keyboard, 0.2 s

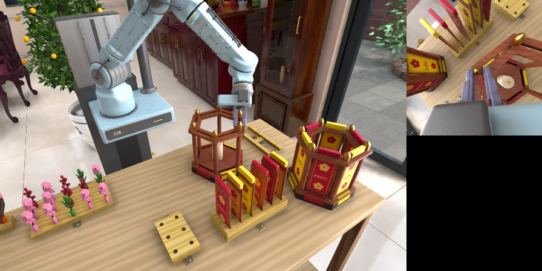R 106 409 658, -6 73 -68, -100 0 9, 15. Camera 615, -2 57 82, 100 4 0

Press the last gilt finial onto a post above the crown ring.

> f10 x15
